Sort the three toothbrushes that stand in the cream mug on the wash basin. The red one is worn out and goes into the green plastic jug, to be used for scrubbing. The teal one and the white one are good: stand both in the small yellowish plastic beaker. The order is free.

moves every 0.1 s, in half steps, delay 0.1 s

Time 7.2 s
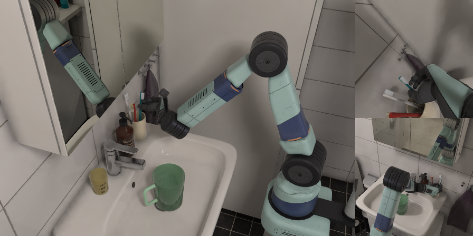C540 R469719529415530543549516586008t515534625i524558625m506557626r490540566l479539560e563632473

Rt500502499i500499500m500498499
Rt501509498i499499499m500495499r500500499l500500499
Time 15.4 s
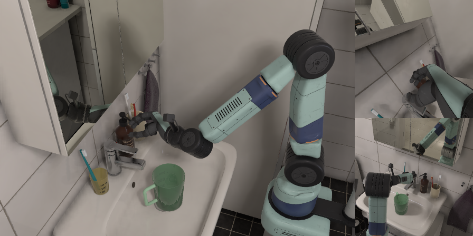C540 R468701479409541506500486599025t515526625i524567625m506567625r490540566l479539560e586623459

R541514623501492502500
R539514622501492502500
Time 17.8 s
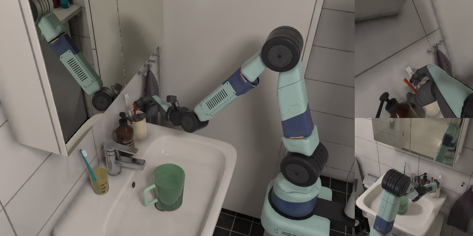C540 R464716515408539497491485598025t515527625i524567625m506567625r490540566l479539560e572629475

Rt499506500i500495500m500494500
Rt499506500i500495500m500494500
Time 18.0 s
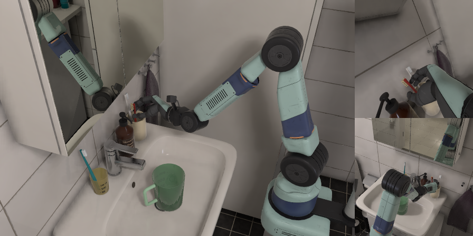C540 R464716515408539497491485598017t516531625i524563625m506563626r490540566l479539560e572629475

Rt500505500i500495500m500494500
Rt500506500i500495500m500494500
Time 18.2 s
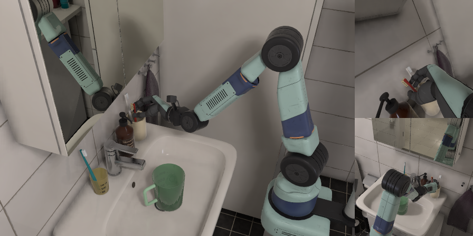C540 R464716515408539497491485598010t515535625i524560625m506560626r490540566l479539560e572629475

Rt500502499i500495500m500499499
Rt500503499i499499500m500498499
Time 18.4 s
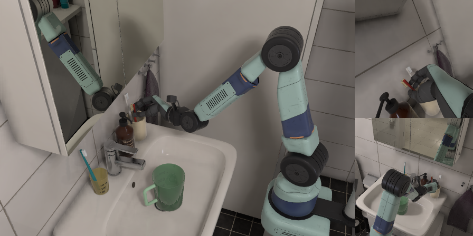C540 R464716515408539498491485598007t515535625i524558626m506558626r490540566l479539560e572629475

Rt501509497i499498499m500495498l500501499
Rt502514496i499496498m499493498r500500497l501500497
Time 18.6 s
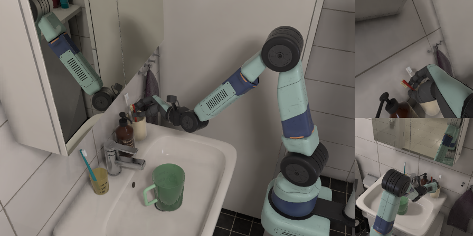C540 R464716515408539497491485598007t515535625i524558626m507558626r490540566l479539560e572629475

Rt502517494i499493497m499492496l501500497
Rm499491496r500500497l501501497
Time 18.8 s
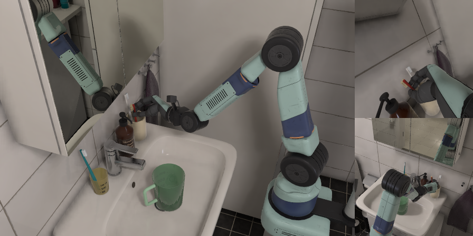C540 R464716515408539498491485598006t515537625i524558625m506558626r490540564l479539558e572629475

Rr500500497l501500497
Rt502515495r500500497l500500498
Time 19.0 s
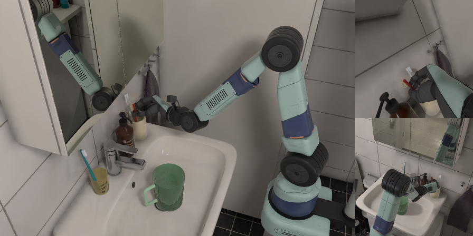C540 R464716515408539498491484598005t515537624i524557625m506558626r490540562l479540556e572629475

Rr500500497l500500498
hold
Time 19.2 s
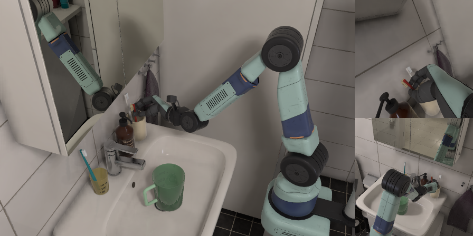C540 R464716515408539498491484598005t515537624i524557625m506558626r490540561l479539555e572629475

R500496500r500501497l500501498
R500484500
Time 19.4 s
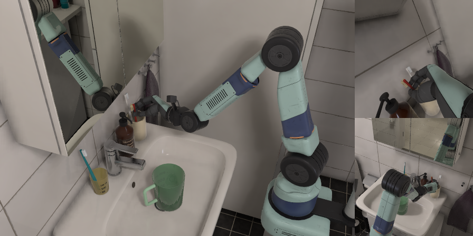C540 R464716515408539497491485598005t515537624i524557625m506558626r491540559l479540553e572629475

R500466500
R500444500r499501499l500501499
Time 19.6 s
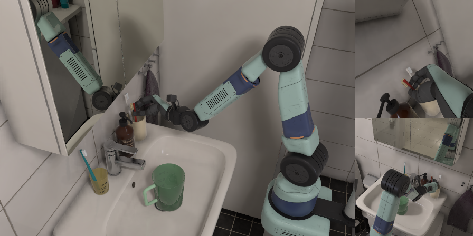C540 R464714515408539498491484598005t515537625i524557625m506557626r491541558l479540552e574628474

R500424500
R500406500
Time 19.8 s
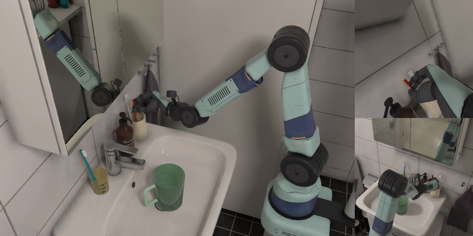C540 R464708515408539498491485598005t515537625i524557625m506557626r490541557l478541552e578626471

R505396497t501515495r500501499l500501499
R526404481499500496500
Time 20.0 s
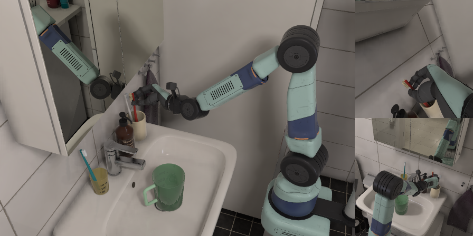C540 R464699515408539498491485598005t515537625i524557625m506557626r490541557l478541552e584624466

R552422461496498493500
R565456433493498489500
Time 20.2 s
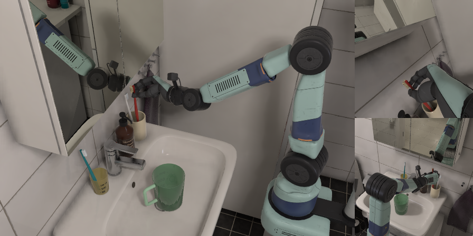C540 R467691512409540497490485598005t515537625i524557625m506557626r490542556l478542551e592623460

R565490410491498488500
R554516392493500488500
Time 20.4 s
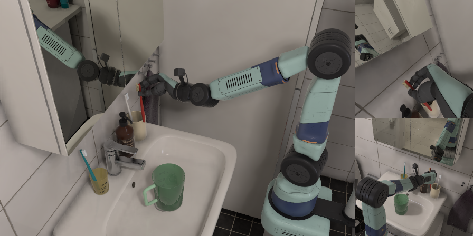C540 R474689505410543495489488599005t515537625i524557625m506557626r490542556l478542551e600622455

R546528384493500488500
R537534382493500488500
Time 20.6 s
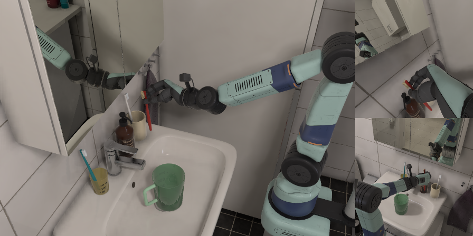C540 R478692495412546495489491599005t515537625i524557625m506557626r490542556l478542551e606622452

R533536383493500488500
R530538386493500488500
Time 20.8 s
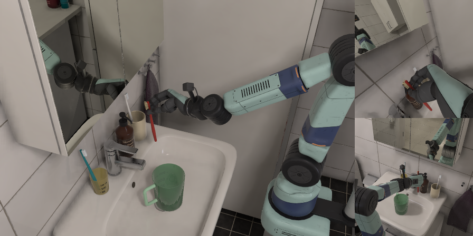C540 R481695485413549494489493599005t515537625i524557625m506557626r490542556l478542551e610623450

R529536393493498489500
R527532406493498489500
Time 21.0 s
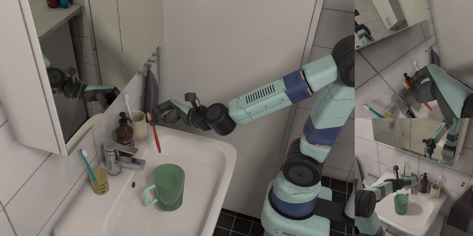C540 R484698475415552493489496599005t515537625i524557625m506557626r490542556l478542551e612623450

R522526422494498491500
R517518440494500493500
